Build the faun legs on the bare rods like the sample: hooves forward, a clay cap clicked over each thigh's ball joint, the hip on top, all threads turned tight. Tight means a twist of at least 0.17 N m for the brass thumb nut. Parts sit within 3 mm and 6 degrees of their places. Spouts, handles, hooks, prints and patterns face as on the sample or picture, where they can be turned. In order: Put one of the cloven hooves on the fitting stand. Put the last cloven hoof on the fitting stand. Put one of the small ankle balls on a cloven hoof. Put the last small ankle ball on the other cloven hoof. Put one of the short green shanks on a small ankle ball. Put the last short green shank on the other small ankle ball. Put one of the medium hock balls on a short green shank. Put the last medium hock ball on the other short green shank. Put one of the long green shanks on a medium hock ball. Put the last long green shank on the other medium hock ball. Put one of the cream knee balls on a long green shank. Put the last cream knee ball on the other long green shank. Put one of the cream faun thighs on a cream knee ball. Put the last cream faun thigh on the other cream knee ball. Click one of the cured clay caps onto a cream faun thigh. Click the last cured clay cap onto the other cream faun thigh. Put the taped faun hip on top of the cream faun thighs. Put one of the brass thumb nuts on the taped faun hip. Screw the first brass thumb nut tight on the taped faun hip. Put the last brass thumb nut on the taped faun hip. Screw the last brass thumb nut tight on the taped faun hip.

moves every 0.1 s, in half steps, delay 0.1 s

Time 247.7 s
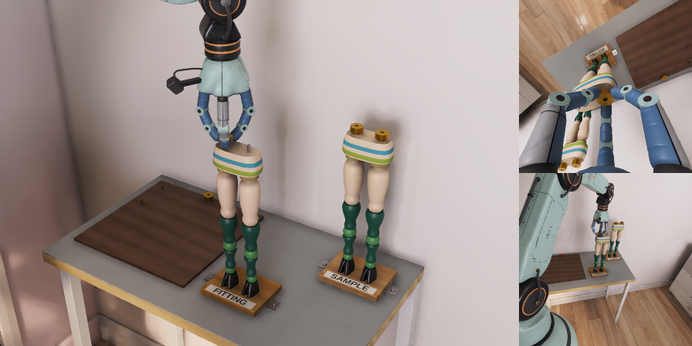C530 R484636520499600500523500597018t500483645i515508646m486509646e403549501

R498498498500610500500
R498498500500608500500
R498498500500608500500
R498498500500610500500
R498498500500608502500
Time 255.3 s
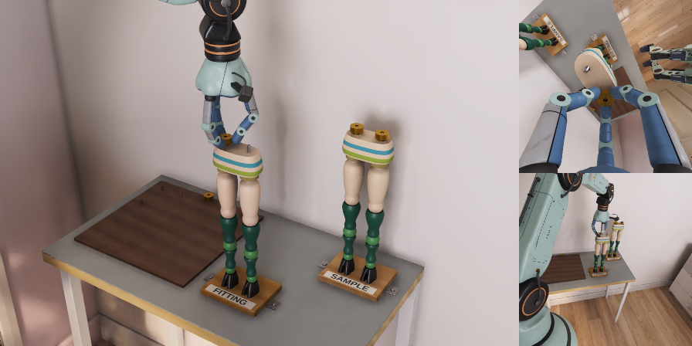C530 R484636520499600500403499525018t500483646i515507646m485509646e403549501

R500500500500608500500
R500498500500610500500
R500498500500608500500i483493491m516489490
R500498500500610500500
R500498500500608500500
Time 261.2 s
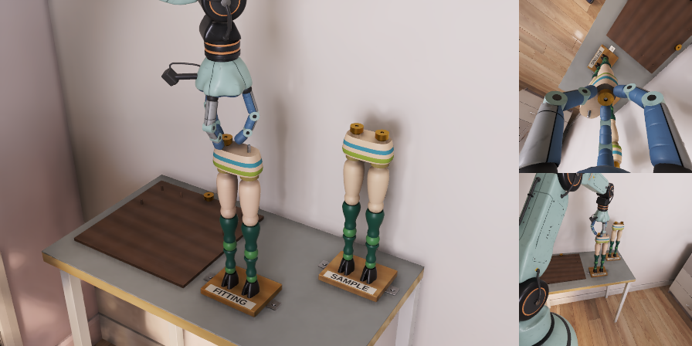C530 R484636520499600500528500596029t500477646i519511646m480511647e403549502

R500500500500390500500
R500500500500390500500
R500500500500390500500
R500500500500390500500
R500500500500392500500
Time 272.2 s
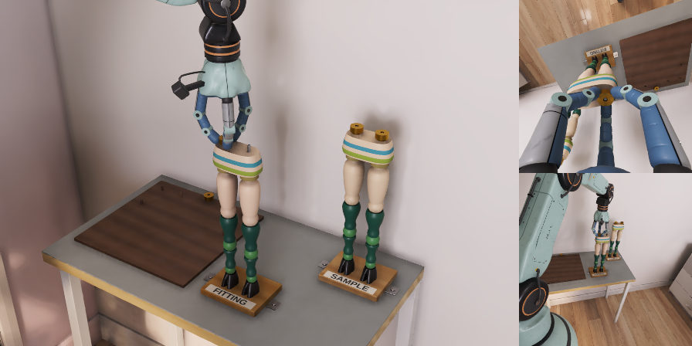C530 R484637520500600500502500600017t500483646i515508646m487509646e403549502

R500498500500600500500
R498498500500600500500m521484485
R498498500500602500500
R500498500500602500500
R500498500500602500500
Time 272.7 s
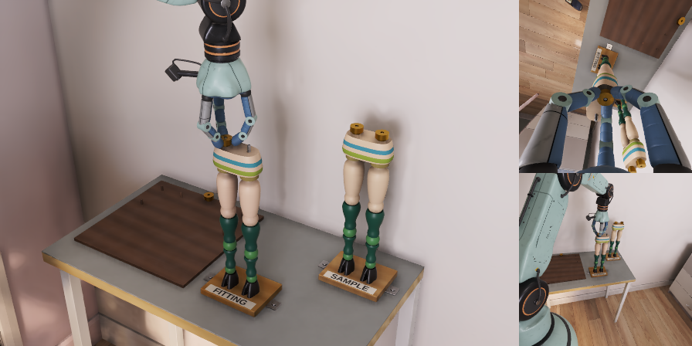C530 R484637520500600499583501556017t500483646i515508646m487510646e403549502

R498498500502602500500
R498498500502600500500m520482485
R500498500500602500500
R500498502500602500500
R500498502500594500500i474491485m518480485
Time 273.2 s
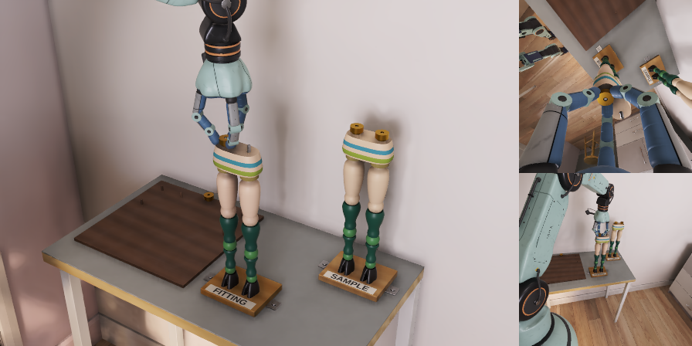C530 R484637519499600500593501464017t500483646i516506646m488511646e403549501

R500498502500560500500
R500498502500522500500i474493485m516478485
hold
Ri473493485m516476484
R500498500500504500500
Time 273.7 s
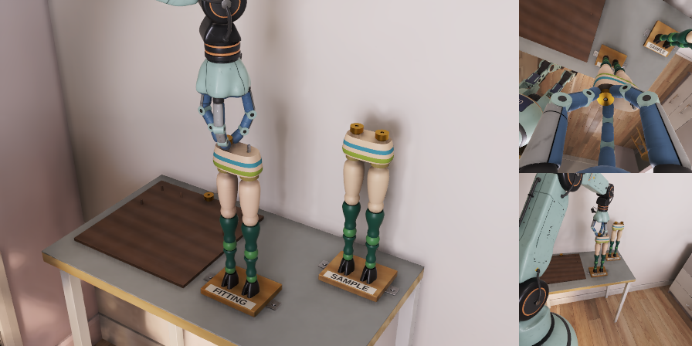C530 R484637519499600500574501433017t500483646i516506646m489512646e403549501

R500498500500524500500
R500498502500544500500
R500498502500552500500t501519490i474493485m516476484
R500498502500550500500
R500498502500532500500t501519490m515475484
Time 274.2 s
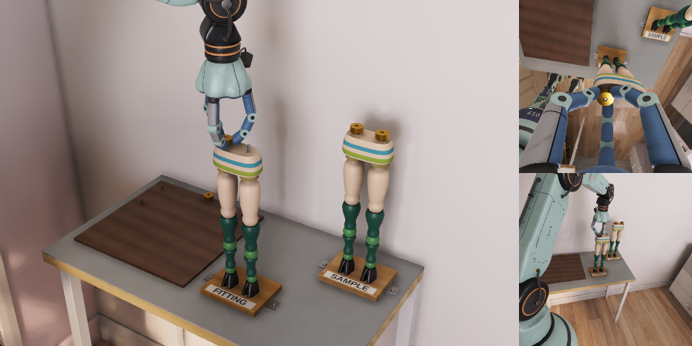C530 R484637519499600500549501413017t500483646i515507646m488511646e403549501

hold
R500498502500504500500
Rt501519490m515474484
hold
Rt501515493i482493490m514481488
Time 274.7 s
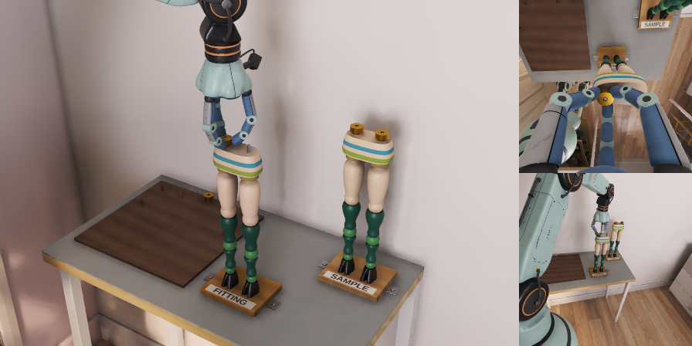C530 R484637519499600500541501409017t500483646i515508646m488511646e403549501

Rt500505498i493498497m505494497
Rt500499500i501500500m499501500
Rt500497500i503501500m498502500
Rt500495500i504502500m496502500
R500500500t500494500i505503500m493500500
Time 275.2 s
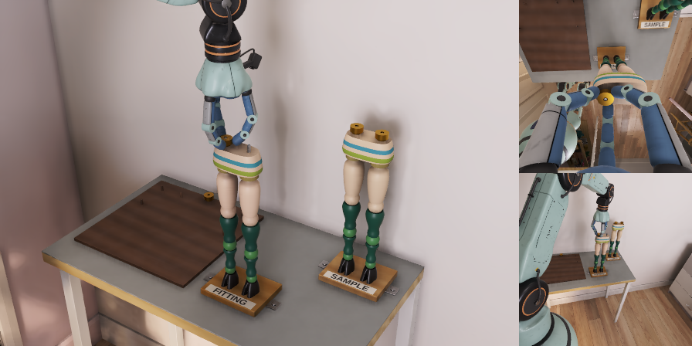C530 R484637520499600500540501409023t500480647i517509646m486513647e403549501

Rt500497500i503502500m493499500
Rm496499500
Ri500501500
hold
hold
R500486500
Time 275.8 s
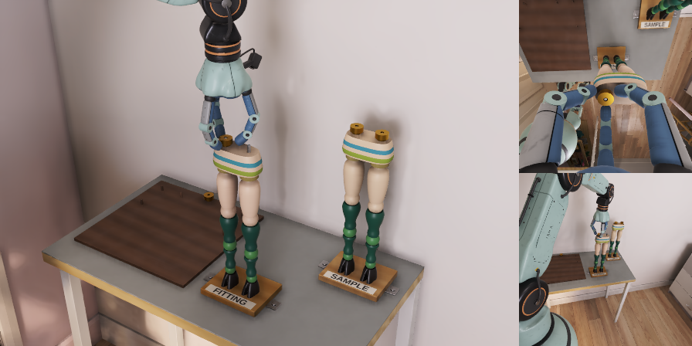C530 R484637520499600500540501408032t500476647i520512646m479513647e403549501

R498474502500498500500
R493476514500488500500
R486490529500478498500
R481512539500470498500
R479534545500466500500
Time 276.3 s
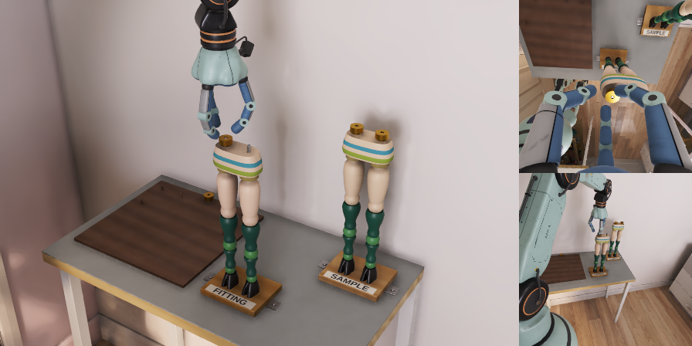C530 R481634525500600500554500416032t500476647i520512646m479513647e400548503

R479546547500464500500
R481548547502462498500
R481548547502462498500
R483548545502464500500
R485550545502464500500
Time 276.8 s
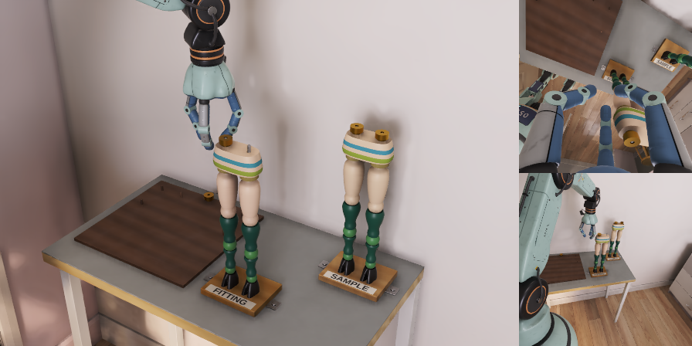C530 R476647538500600501580500440032t500476647i520512646m479512647e401550509

R487552545502462498500
R491550544500464498500
R493552542500464498500
R495552544502462498500
R495550546502464498500
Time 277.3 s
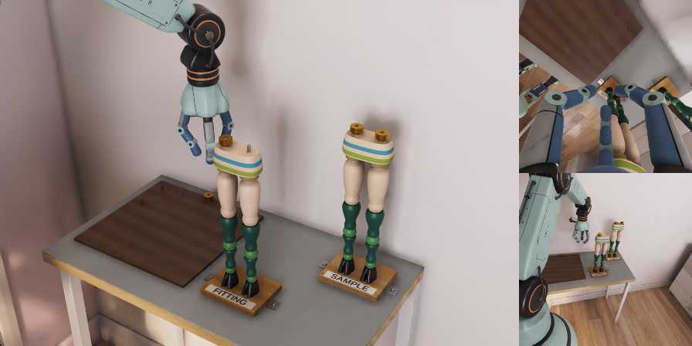C530 R473661550501600502596500472032t500476647i520512646m479512647e405556516

R495548548500464498500
R495550550500462498500
R495548550502462498500
R495548550502464498500
R495546550500464498500
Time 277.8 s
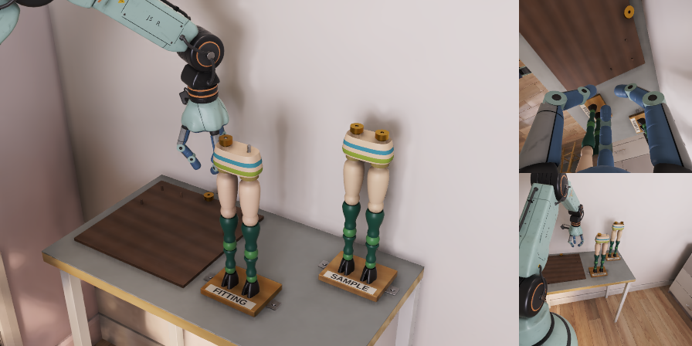C530 R472675564501600503600498507032t500476647i520512646m479512647e408565524

R495546550500464498500
R495546550502464498500
R495546550502464498500
R495546550500464498500
R497548552500462496500
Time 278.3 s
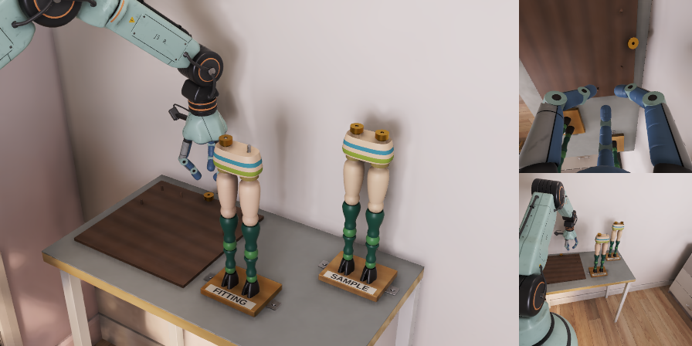C530 R471688578502600503591497541032t500476647i520512646m479512647e411577533

R497548552500462496500
R495546552500462498500
R495546550502464498500
R495546548502464496500
R493548548500464496500
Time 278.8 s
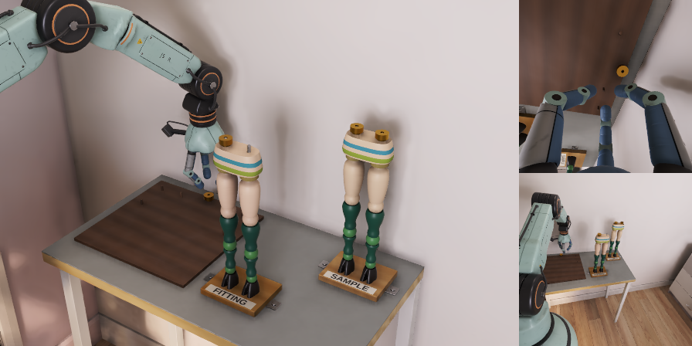C530 R470701592503600505571495571032t500476647i520512646m479512647e412591542

R493546544500466496500
R496538534500474498500
R497526522500482498500
R497514512502490500500
hold
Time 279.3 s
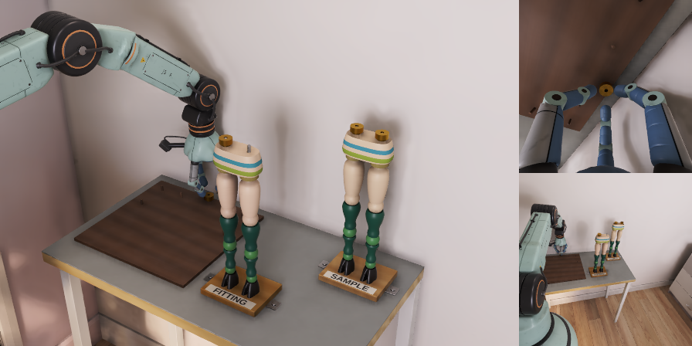C530 R468710600503600505553494584032t500476647i520512646m479512647e412602546

hold
hold
R502510500500500498500
R502522498500502498500
R500526500
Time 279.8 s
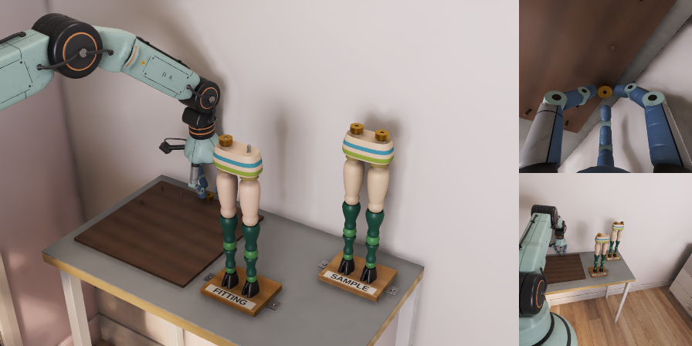C530 R469712600504600505554493584032t500476647i520512646m479512647e413603546

R500522500
R500512500
hold
hold
Rt500505500i496498500m504497500
hold
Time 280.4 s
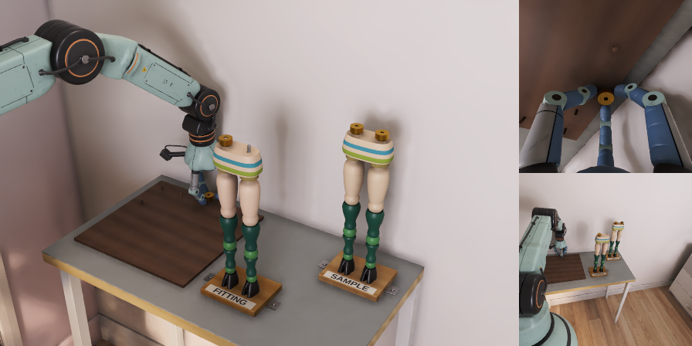C530 R469715600504600506554493584031t500477647i520512646m479512647e413605547

Rt500505500i496497500m504497500
Rt500505500i496497500m505497500
Rt500505500i496497500
Rt500503498i497498498m503498498
Rt500507496i490494494m509494494
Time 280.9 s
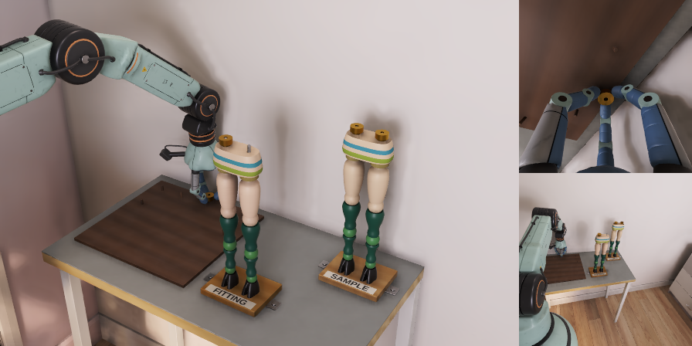C530 R469715600504600506554493584021t500483647i517510648m484510648e413605547

Rt500512494i485491491m515491491
Rt500513494i484491491m516491491
hold
hold
R500488500
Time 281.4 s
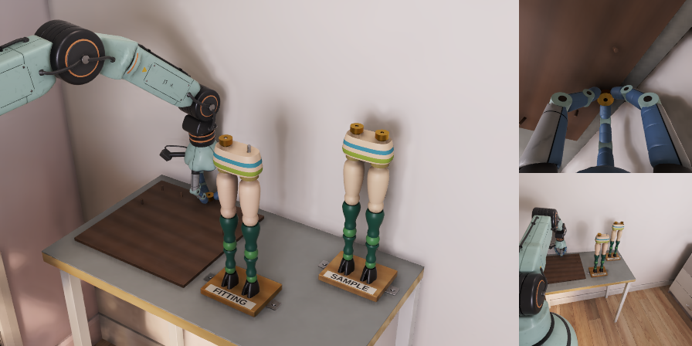C530 R469715600504600506554493584018t500483646i515509646m485509646e413606547

R502472498500498500500
R505450488500492500500
R508434476498484500500
R510430463498476500500
R515432453498468500500
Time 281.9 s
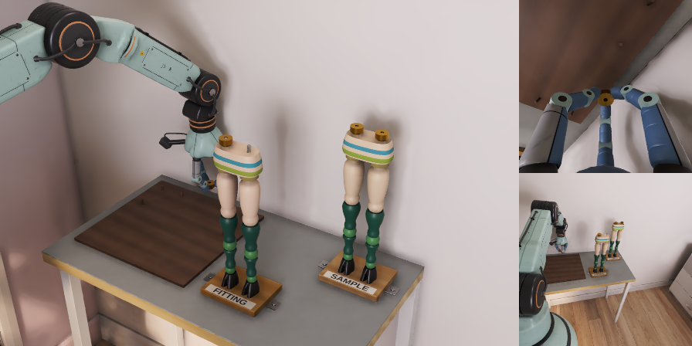C530 R470702595503600505544494590018t500483646i515509646m485509646e412593543

R515434449498466500500
R516436447498464502500
R515436449498464502500
R518434447498466500500
R516434447498466500500
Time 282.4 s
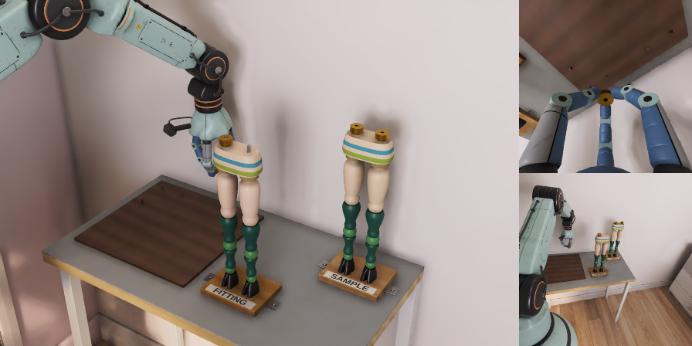C530 R474684580501600505512494599018t500483646i515509646m485509646e412578533

R516434447498464500500
R515436449498466502500
R517436449498466502500
R517436449498466500500
R515436451498466500500
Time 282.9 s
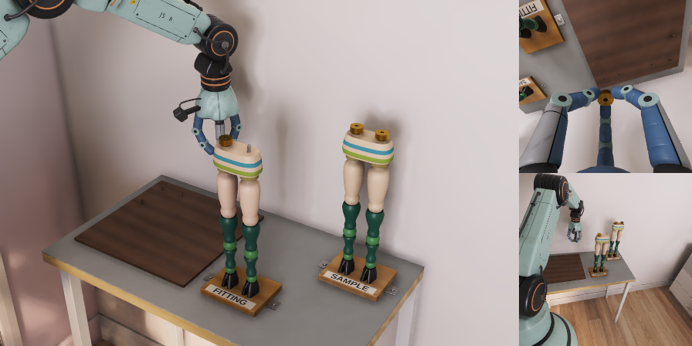C530 R479666566499600505479495598018t500483646i515509646m485509646e410567524

R515436449500464502500
R518436447500464502500
R515436449498466500500
R515436449498466500500
R516436447500466502500
